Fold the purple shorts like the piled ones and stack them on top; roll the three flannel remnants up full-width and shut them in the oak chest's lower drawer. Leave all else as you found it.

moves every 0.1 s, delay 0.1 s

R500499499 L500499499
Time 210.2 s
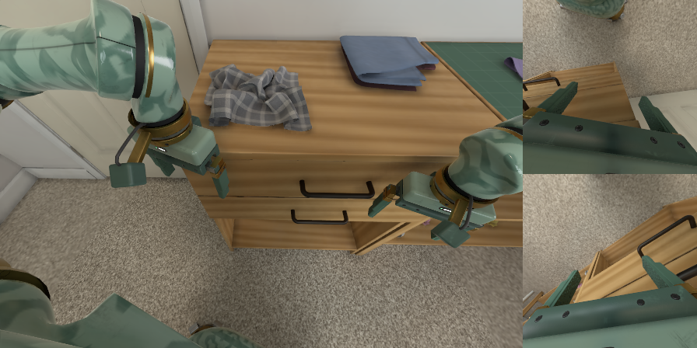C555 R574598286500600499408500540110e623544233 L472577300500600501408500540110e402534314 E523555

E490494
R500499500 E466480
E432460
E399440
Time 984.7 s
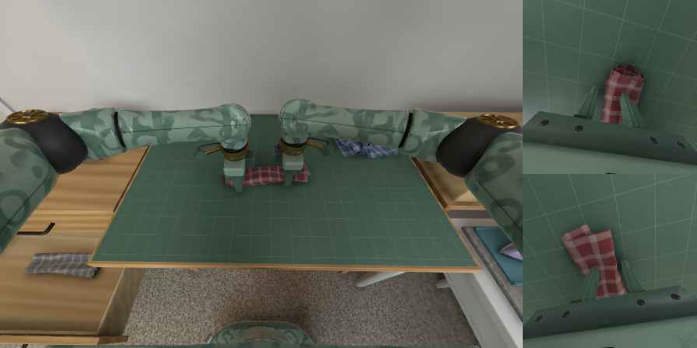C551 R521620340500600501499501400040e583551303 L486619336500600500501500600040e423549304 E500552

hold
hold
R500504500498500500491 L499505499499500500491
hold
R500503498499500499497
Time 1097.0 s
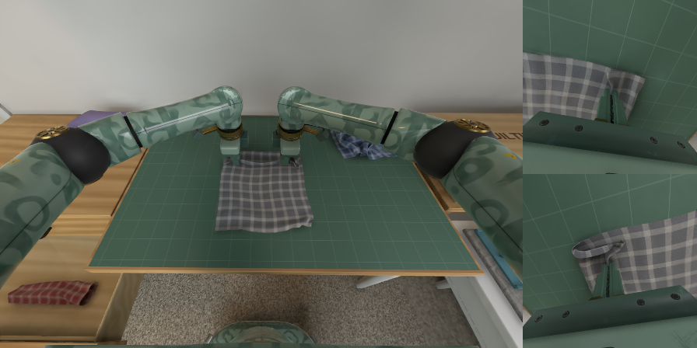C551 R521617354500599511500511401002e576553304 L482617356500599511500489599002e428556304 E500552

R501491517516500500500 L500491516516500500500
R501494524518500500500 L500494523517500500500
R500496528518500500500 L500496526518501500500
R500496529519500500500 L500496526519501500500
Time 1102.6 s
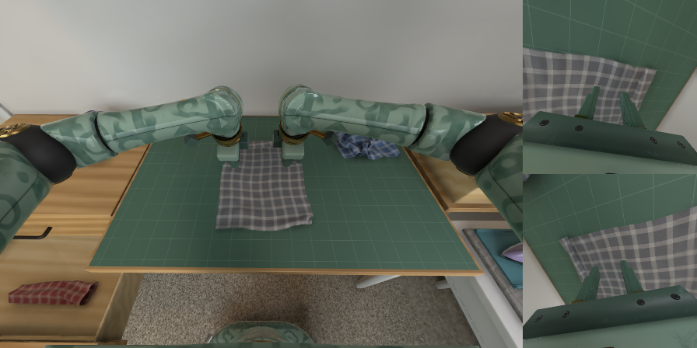C551 R520607347500596529500529404038e586549302 L483606348501596529500471596038e417553302 E500552

R502498468491500500503 L500498468491499501503
R503497468491500500500 L500497468491499501500
R503498468491500500500 L500498468491500500500
R503502467492500500500 L500502466492500500500
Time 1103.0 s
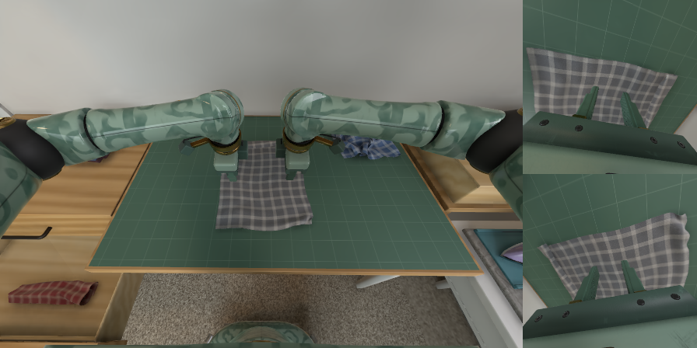C551 R521606334499598517500517402041e590547301 L483605335500598518500482598041e415550301 E500552

R502506467494500499500 L499505466494500500500
R502508468495500499500 L499507466495500500500
R502508468495500500500 L500508466495500500500
R502508468494500500500 L500508466494500500500
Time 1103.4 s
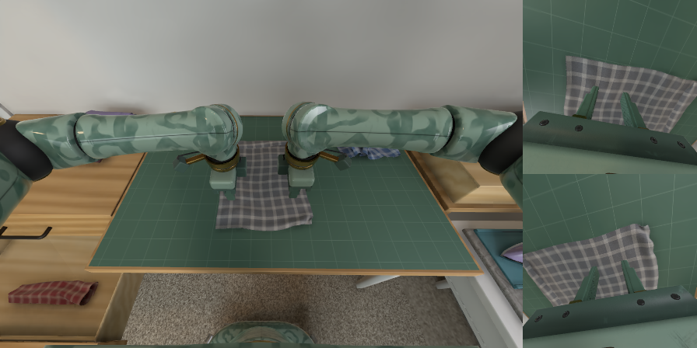C551 R522608321500600509500509400041e593546300 L483608321500600510500490600041e412550300 E500552

R503508468495500500500 L500508466494500500500
R502508468495500500500 L500507466495500500500
R502507470495500500500 L500507468495500500500
R502504481 L500504479
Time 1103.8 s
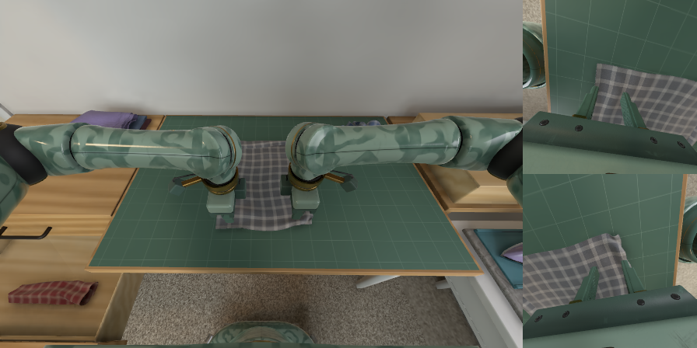C551 R523611308500600502500502400041e595548299 L483611307500600502500498600041e411551300 E500552

R501501493
L500500499
hold
R500500499 L500500500
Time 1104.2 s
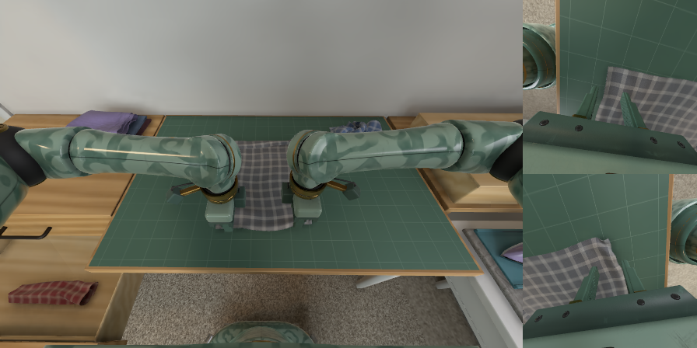C551 R524612305500600500500500400041e596548298 L483612303500600500500500600041e411552299 E500552

R499504499 L499504500
R499508498 L498509501
R499510498 L497512502
R499511498 L498512502
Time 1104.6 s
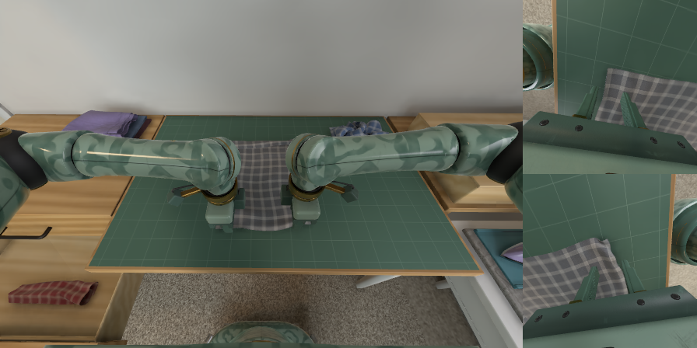C551 R523614304500600500500500400041e595549298 L482614304500600500500500600041e410553299 E500552

R499515498 L499513500
R500517499 L500514500
R500512500 L500510500
R500504500
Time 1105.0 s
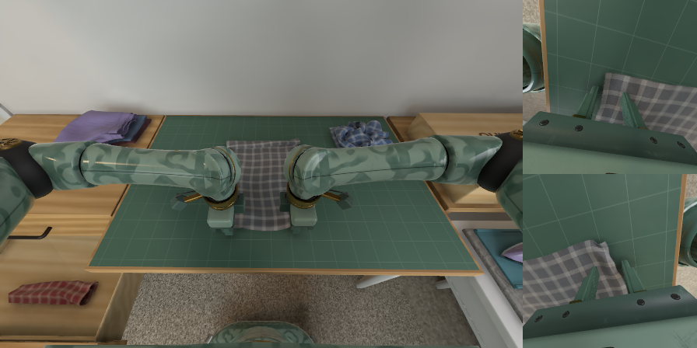C551 R523621304500600500500500400041e595554298 L482620304500600500500500600041e410557298 E500552

hold
hold
R500502500499500500491 L500501500499500500491
hold
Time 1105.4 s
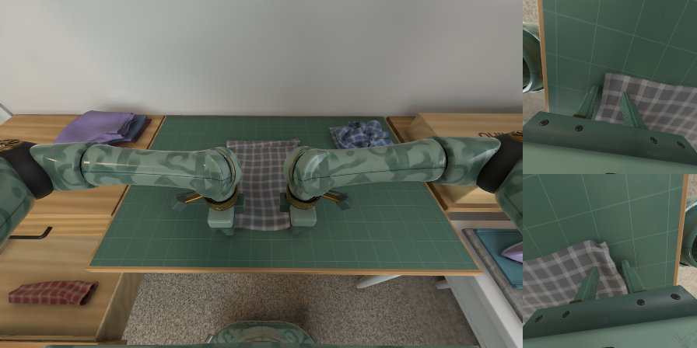C551 R523621304500600501500501400038e595554298 L482620304500600501500499600041e410557298 E500552

hold
hold
R500502499499500500490 L500501499500500500490
R500502499499500500490 L500501499500500500490
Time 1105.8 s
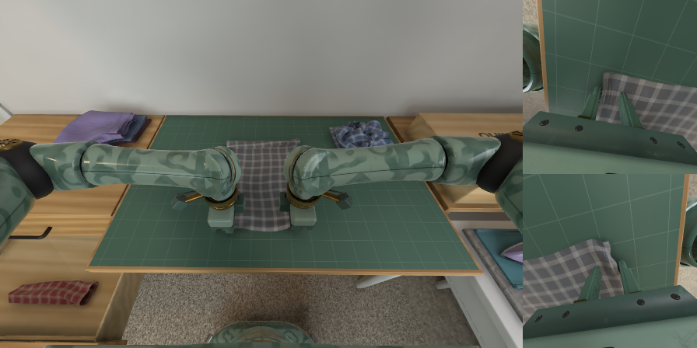C551 R523621304500600501500501400023e595554298 L482620304500600500500500600023e410557298 E500552

hold
hold
R500502498500500500490 L500501499499500500490
R500502498500500500490 L500501499499500500490
R500502498499500500503 L500501499500500500503
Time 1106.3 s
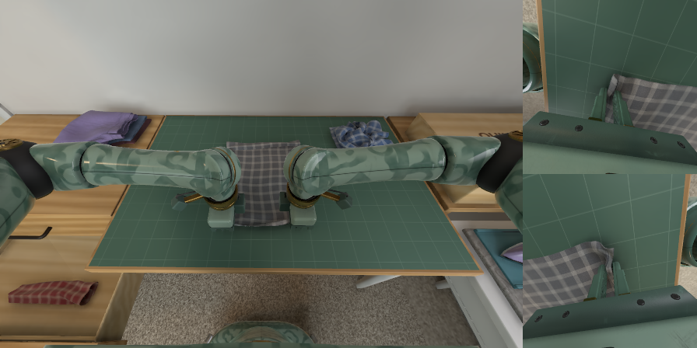C551 R523621304500600501500501400013e595554298 L482620304500600500500500600013e410557298 E500552

hold
hold
hold
R500502499499500500492 L500501499499500500492
hold
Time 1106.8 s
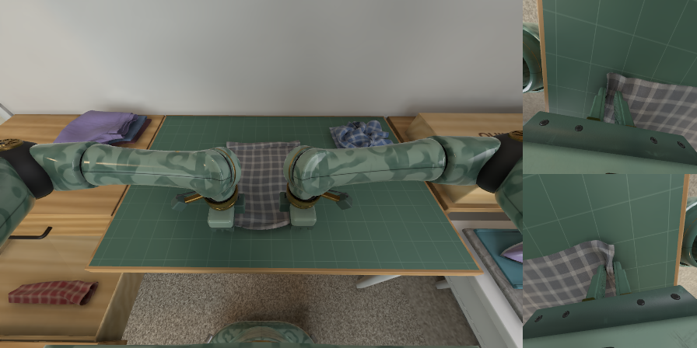C551 R523621304500600501500501400016e595554298 L482620304500600501500499600016e410557298 E500552

hold
R500502499500500500503
R500502499500500500495
hold
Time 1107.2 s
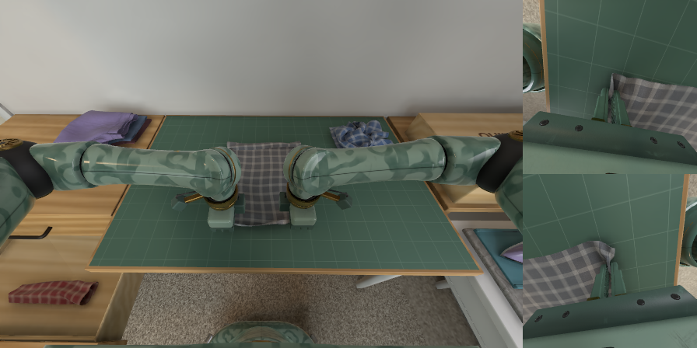C551 R523621304500600500500500400008e595554298 L482620304500600500500500600008e410557298 E500552

hold
hold
hold
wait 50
R501493497 L500494498501500500500
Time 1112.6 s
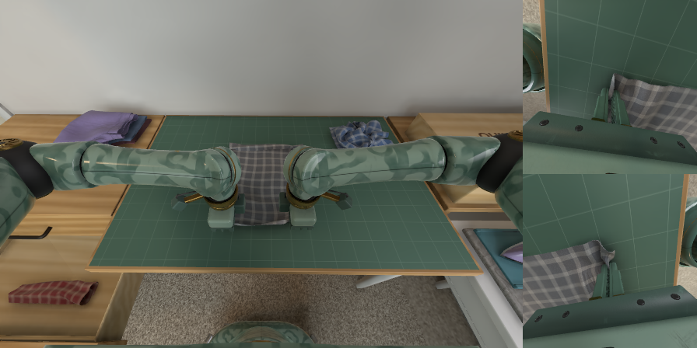C551 R523621304500600501500501400002e595554298 L482620304500600500500500600008e410557298 E500552

R501485495501500500500 L500485496502500500500
R500479494503500500500 L500480495503500500495e498489502
R500478494503500500500 L500479494503500500500
R500479494502500500500 L499480494
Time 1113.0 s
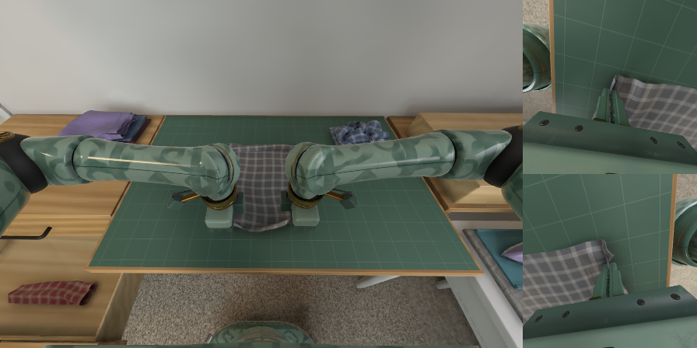C551 R523616302500600502500502400002e595550298 L482615303500600502500498600002e410554298 E500552

R500480494501500500500 L500480495501500500500
R500480494501500500500 L500480495502500500500
R500480495502500500500 L500480494
R500481494e499488501 L500481494502500500500
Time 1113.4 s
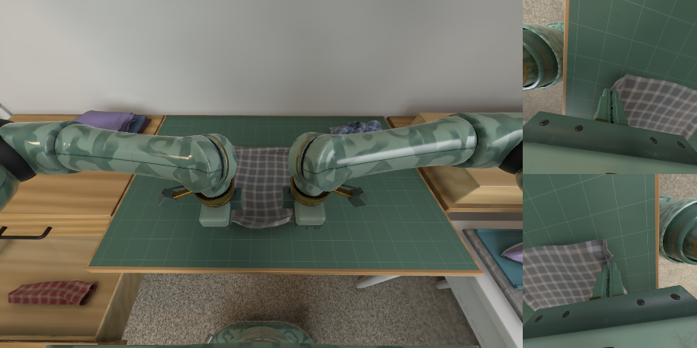C551 R523607300500600505500505400002e596543299 L482606301500600505500495600002e410548300 E500552

R499481494502500500500e499488501 L500481495
R499481494 L500481495502500500500
R500481496502500500500 L500481496502500501500
R500482503503500500500 L500482502503500501500
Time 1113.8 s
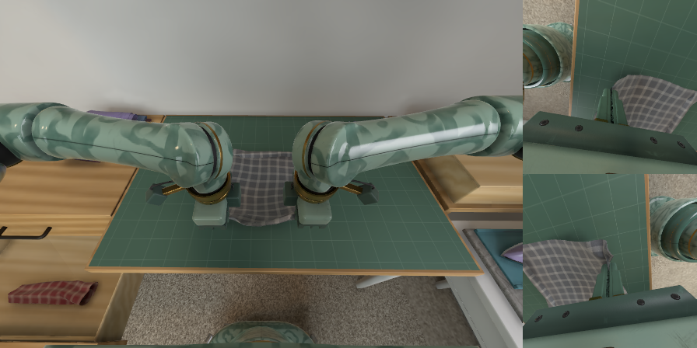C551 R523599298500600508500508400002e596538299 L482598298501600508500492600002e410541300 E500552

R500482511504500500500 L500483511503500500500
R500483516504500500500 L500483516504500500500
R500484516504500500500 L500484517504500500500
R500483516504500500500 L500484516505500500500
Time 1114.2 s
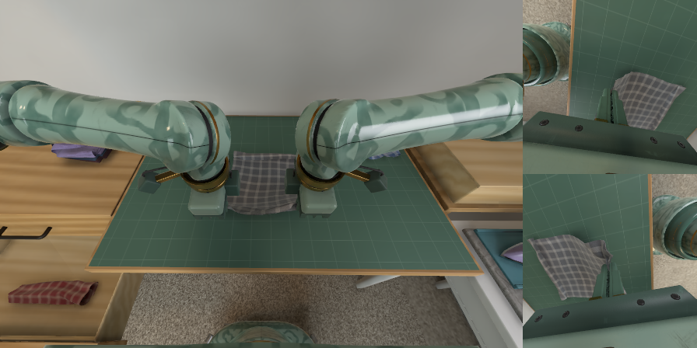C551 R523592302500599512500512401002e596532299 L482591302500599512500488599002e410535300 E500552

R500483516505500500500 L500483516505500500500
R500483516505500500500 L500483516505500500500e498493499
R500485514504500500500 L500485515504500500500e500496500
R500490509 L500491509503500500500
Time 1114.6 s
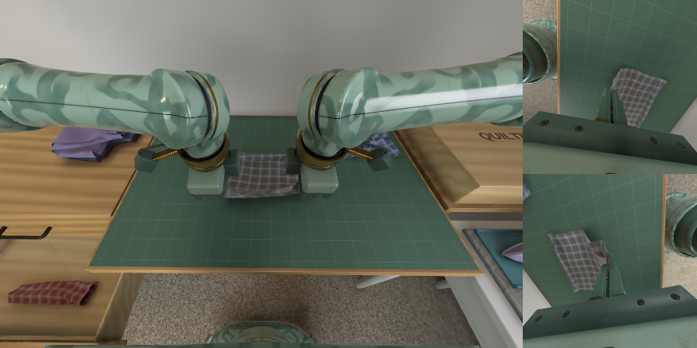C551 R523585309500598519500519402002e596528298 L482584309500598519500481598002e410531300 E500552

R500496503501500499500
hold
R500500499
hold
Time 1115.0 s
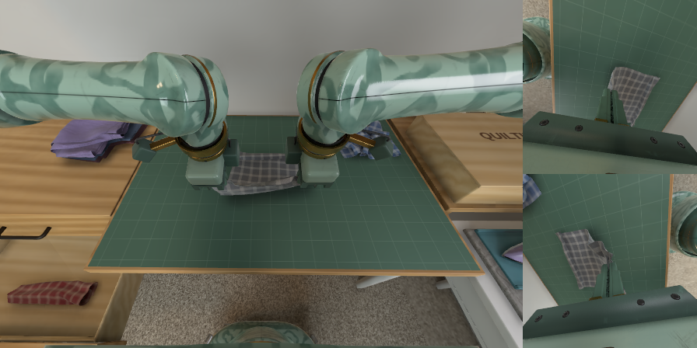C551 R523582311500598521500521402002e596525298 L482581311500598521500479598002e410530300 E500552

hold
hold
hold
R502496507502501500500 L502495508502501500500
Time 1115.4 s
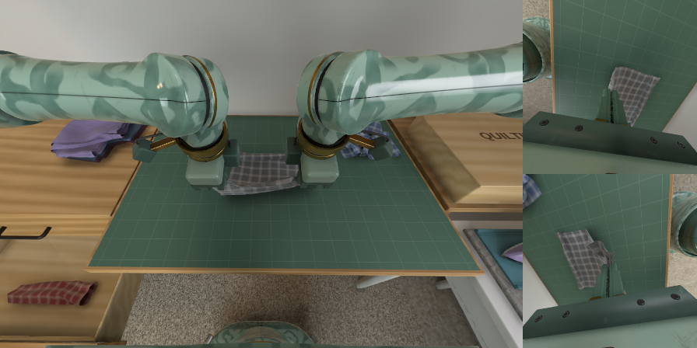C551 R523582311500598521500521402002e596526298 L482581311500598521500479598002e410530300 E500552

R504492515504501500500 L504492517504502500500
R505490519505502500500 L505490521505502500500
R504490518506502500500 L505490521505502500500
R504489518506502500500 L505489521506502500500
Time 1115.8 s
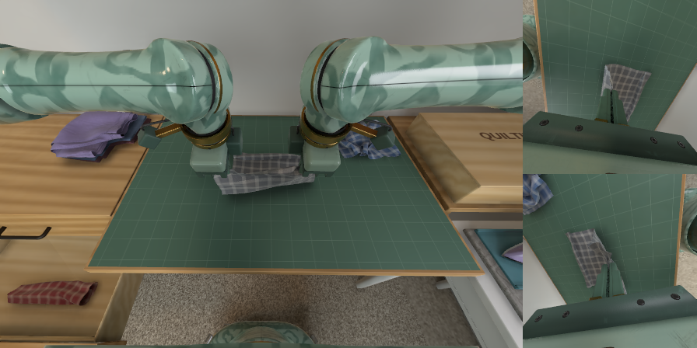C551 R525579317501597525498525403002e597525297 L483579318501597526502474597002e411529300 E500552

R505490518505501500500 L505490521506501499500
R505490518505502500500 L505490521505501499500
R505490518505502500500 L505490521505502500500
R505490518505502500500 L505490520505502500500
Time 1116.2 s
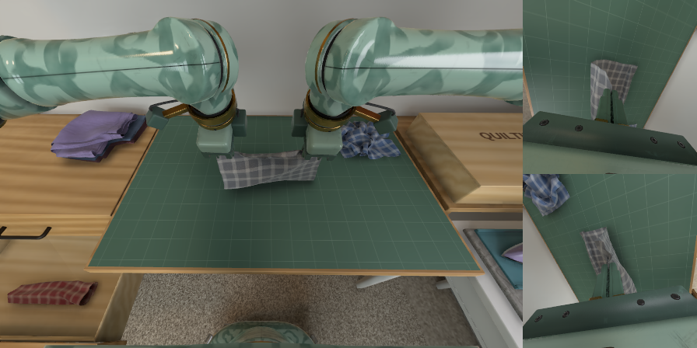C551 R527575325502595532495532406002e598524297 L486574327502595532504468595002e413529301 E500552

R505490518505501500500e503503499 L505490520506502500500
R504489520506501500500 L503490521506501500500
R502489522507500499500 L502489523507500499500
R501489523507500499500 L502489523507500499500
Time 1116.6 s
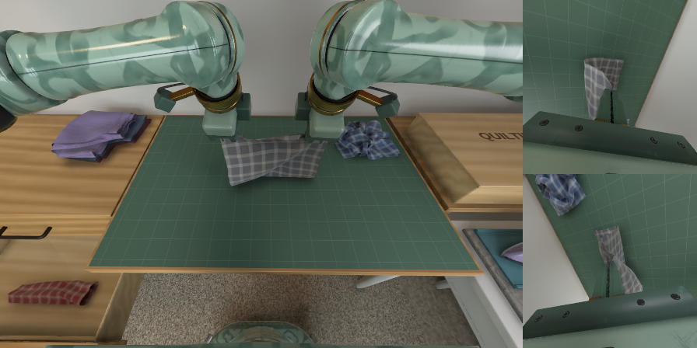C551 R528571333502592539494539408002e598524297 L487571336502592539506461592002e415529302 E500552

R501489523507500500500 L502489523507500500500e504506502
R502489523507500500500 L501489523507500500500
R502488523507500500500 L501488523507500499500
R501488523507500499500 L501488523507500499500
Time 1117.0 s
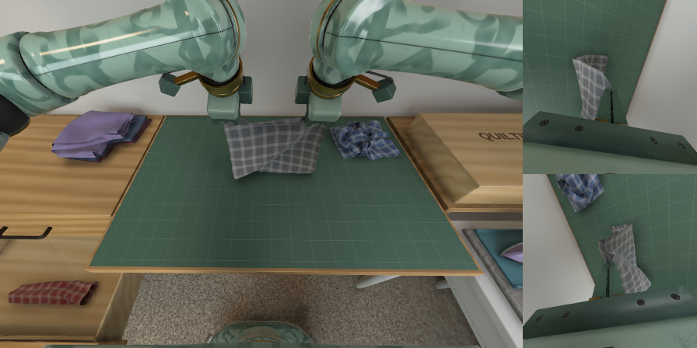C551 R529567343503588548495548412002e597525297 L488566346503588548506452588002e417531303 E500552

R501488523507500499500 L502489523507500500500
R502489523507500500500 L502489523507500500500
R502489521506500500500 L502489522506500500500
R501493513504500500500 L501492514504500499500
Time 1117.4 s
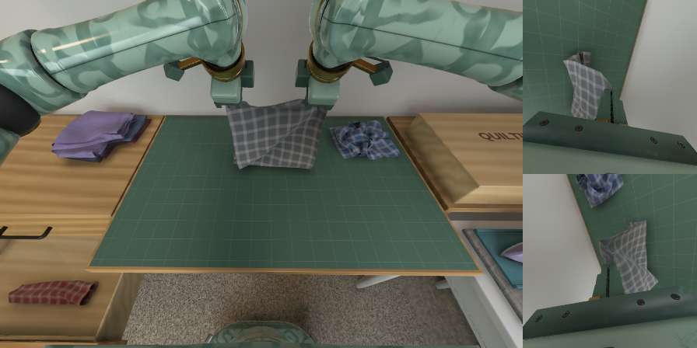C551 R530563353503583555495555417002e596525298 L488562356503583555505445583002e419532304 E500552

hold
hold
R500499499
hold
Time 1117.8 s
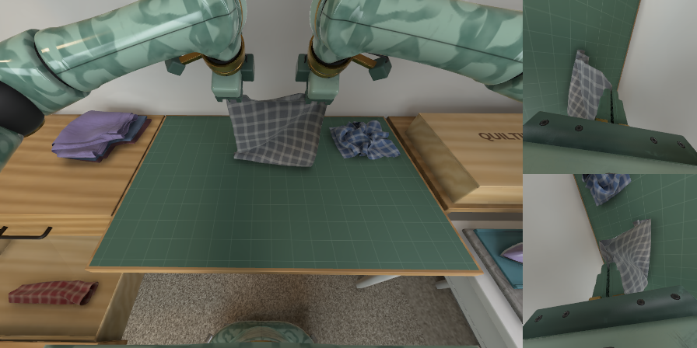C551 R530561356503582557495557418002e595526298 L489561358504582557505443582002e420532304 E500552

hold
hold
hold
hold
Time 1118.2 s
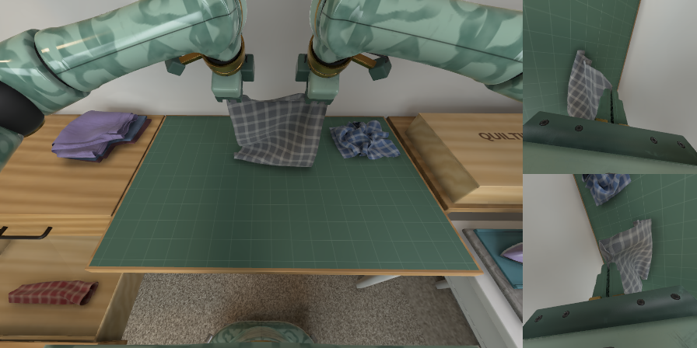C551 R530561356503582557495557418002e595526298 L489561358504582557505443582002e420532304 E500552

hold
hold
hold
hold
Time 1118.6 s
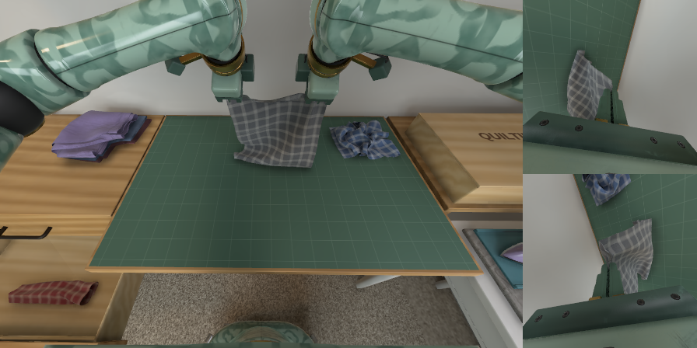C551 R530561356503582557495557418002e595526298 L489561358504582557505443582002e420532304 E500552

hold
hold
hold
hold
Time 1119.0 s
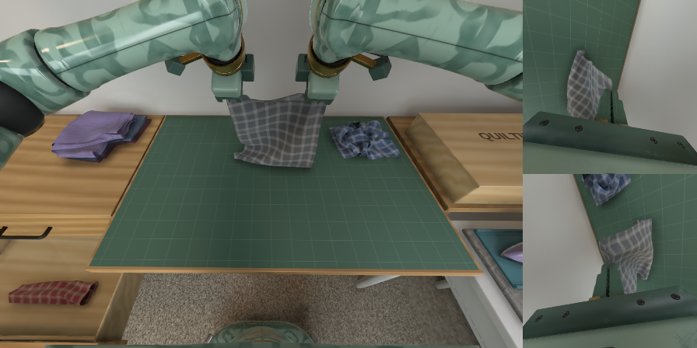C551 R530561356503582557495557418002e595526298 L489561358504582557505443582002e420532304 E500552

hold
hold
hold
hold
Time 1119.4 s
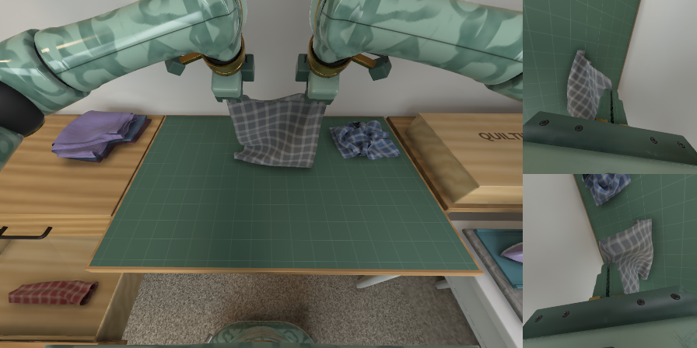C551 R530561356503582557495557418002e595526298 L489561358504582557505443582002e420532304 E500552

hold
hold
R500496500504500500500 L500493499505500500500
R500493500509500499500 L500487499509500500500
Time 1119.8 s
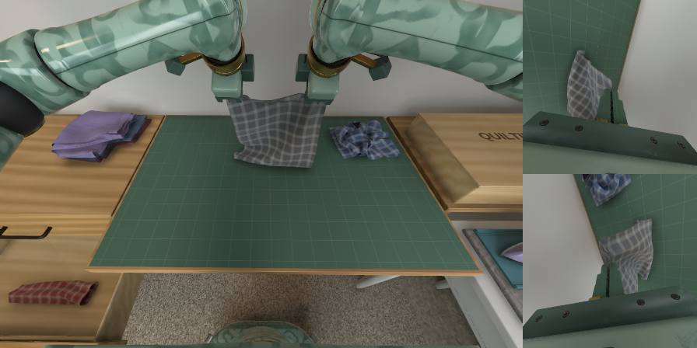C551 R530561356503582558495558419002e595526298 L489561358504582557505442582002e420532304 E500552

R500492499511500499500 L500484498511500500500
R500492499510500499500 L500485498511500499500
R500492500510500499500 L500485499510500499500
R500492501510500499500 L500485499509500499500
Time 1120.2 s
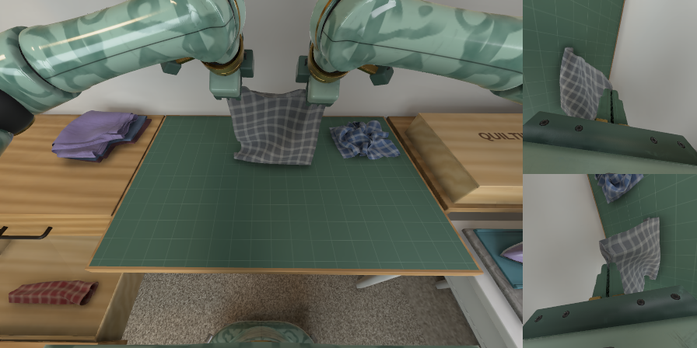C551 R530558356504572569495569428002e597526298 L489554358504572569504431572002e418531303 E500552

R500495500507500500500 L500490499506500500500
L500496499503500500500
hold
hold
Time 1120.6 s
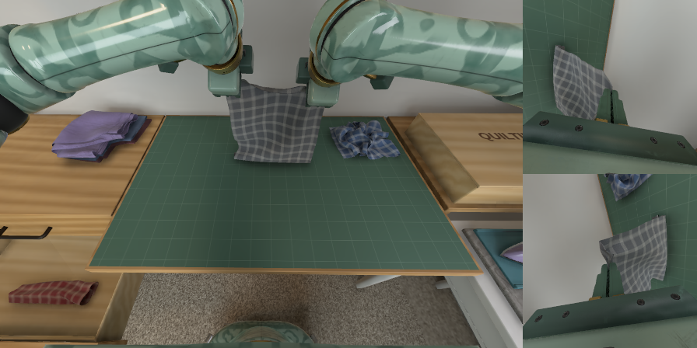C551 R530557356504567574496574433002e598526297 L489551358505567574504426567002e417530303 E500552

hold
hold
hold
hold
R500501508 L500502509501500500500
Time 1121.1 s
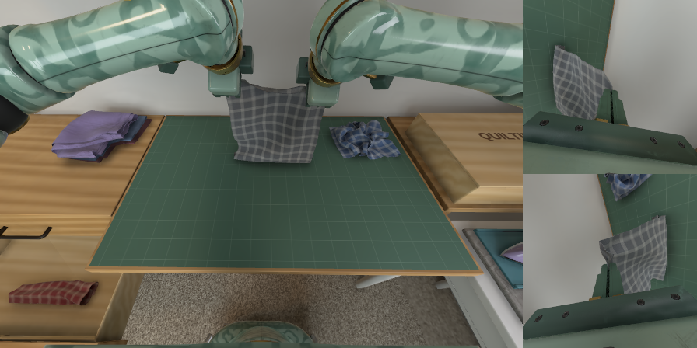C551 R530557356504567574496574433002e598526297 L489551358505567574504426567002e417530303 E500552

R501504517501500500500 L501504519
R502506522 L502506525502501500500
R502506522502500500500 L502506525
R501505521 L501506524502500500500
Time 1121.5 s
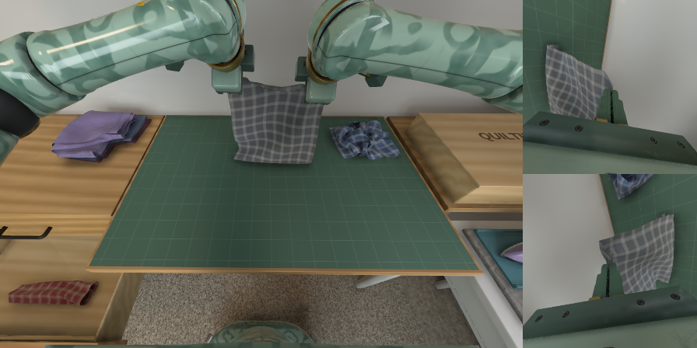C551 R530558362505567574496574433002e597529298 L489553364505566575504425566002e419533304 E500552

R501504521502500500500 L501506523502500500500
R502505521502500500500 L502506523502500500500
R502506520502500500500 L502506523502500500500
R501509519502500500500 L502509522502500500500
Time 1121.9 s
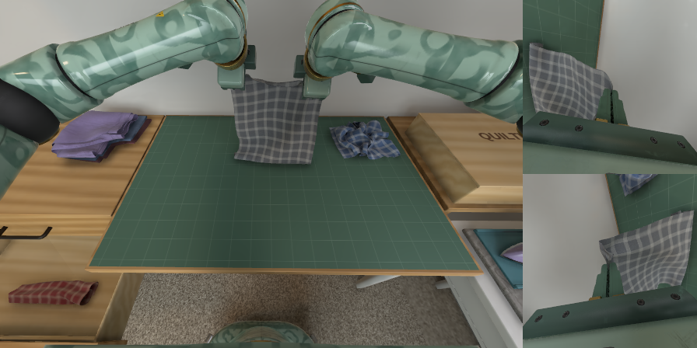C551 R531561371505565576495576435002e594532300 L490556375505565576504424565002e422536305 E500552

R501513518502500500500 L501513520502500500500
R501515517 L501515519502500500500
R501515517502500500500 L501516518502500499500
R501514517 L501515518502500499500
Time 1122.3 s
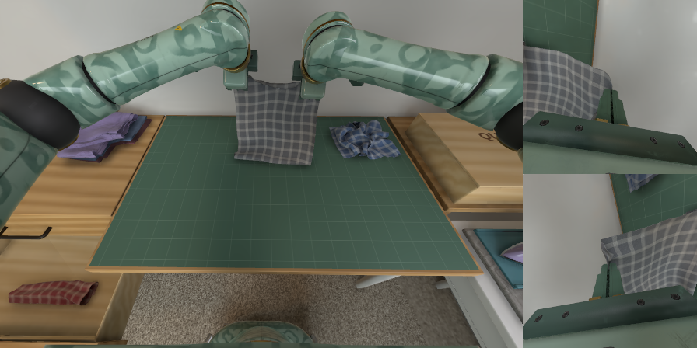C551 R531566379505564577495577436002e592536301 L490561384504564577504423564002e426540306 E500552

R501515516502500500500 L501516518502500500500
R502515517 L501515519502500500500
R501515517502500499500 L502515518
R501515515 L501516515502501500500
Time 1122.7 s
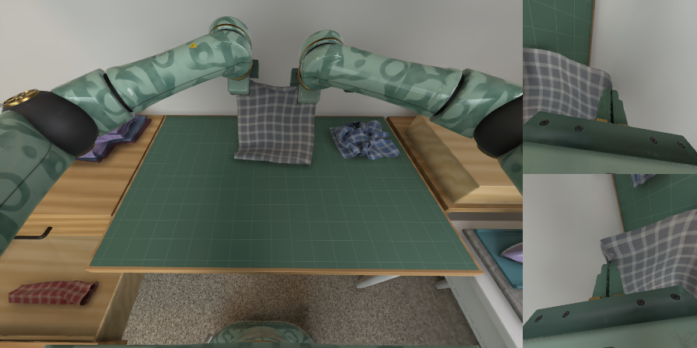C551 R532573387505562578495578438002e589541302 L491568392505562578504422562002e430543306 E500552

R501516512502500500500 L501517512
R501517510 L500518510502500500500
R501517511 L501518510
R501517511502500500500 L501518510502500500500
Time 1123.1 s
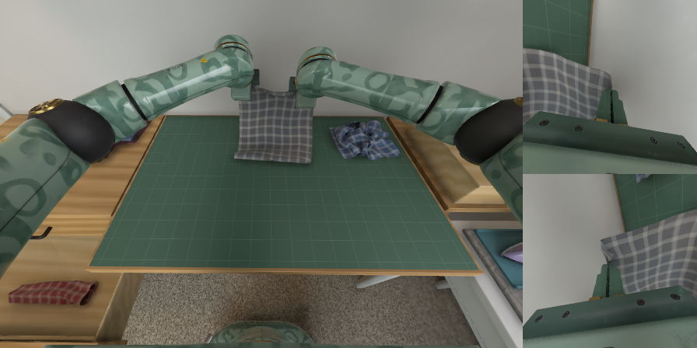C551 R532580393505561579496579439002e585545303 L491576398505561579504421561002e434547306 E500552

R501516511 L501518510
R501517511 L501518510502500500500
R501517511501500500500 L501518509
R500518509502500500500 L500520507
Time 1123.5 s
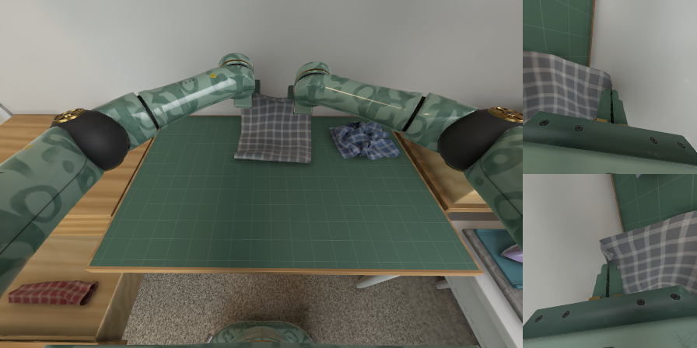C551 R532588398505560580496580440002e582549303 L492584402505559580504420559002e438550306 E500552

R501520507 L500522505501500499500
R500521506 L500522504
R501521506501500500500 L500523503502500500500
R501520507 L500523503
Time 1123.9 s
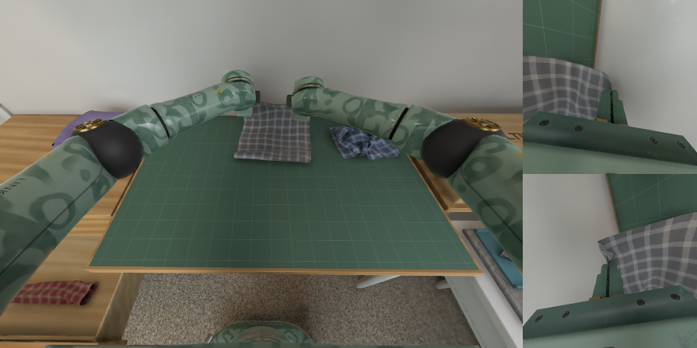C551 R532596401505559581496581442002e578553303 L492594405505559581503419559002e442555305 E500552

R501520506 L500523503
R500520504501500500500 L500522502
R500520502 L500522500
R500520501 L500522499
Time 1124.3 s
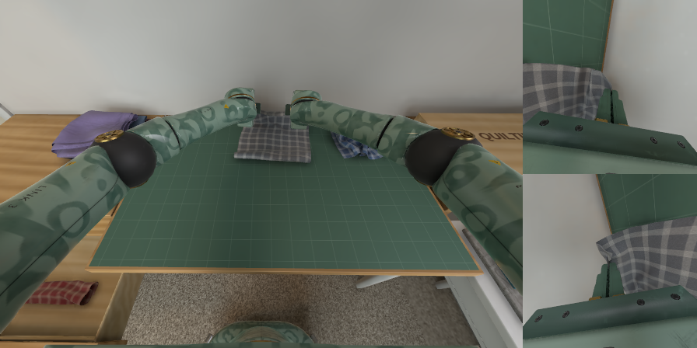C551 R533605404505558581496582442002e574557303 L492604406505558582504418557002e447559304 E500552

R500518501 L500521499
R500512500 L500513499
L500504499
hold
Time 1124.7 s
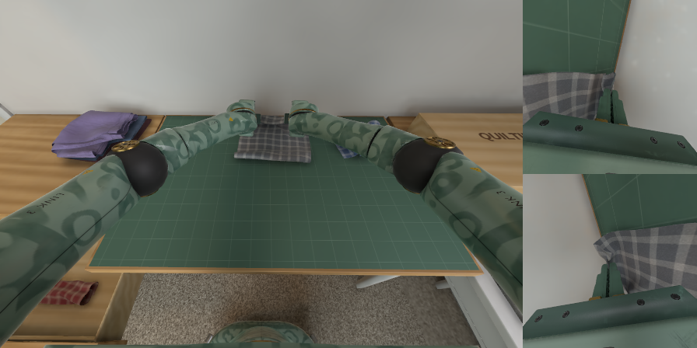C551 R533613404505557582496582443002e571561302 L492612406505558582504418557002e451562302 E500552

hold
hold
hold
hold
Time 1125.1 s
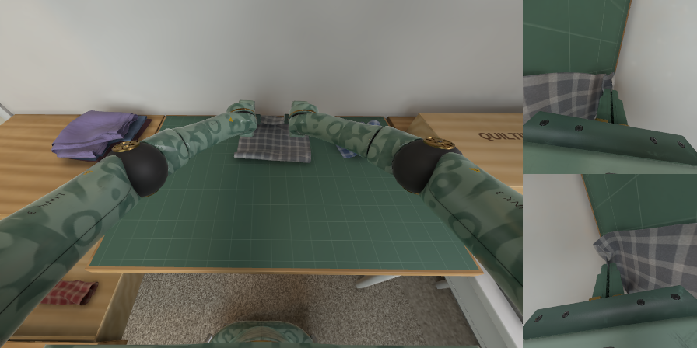C551 R533613404505557582496582443002e570561302 L492612406505558582504418557002e450563302 E500552

L500499500
hold
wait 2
R500498499500500499511 L500499499500500500511
hold
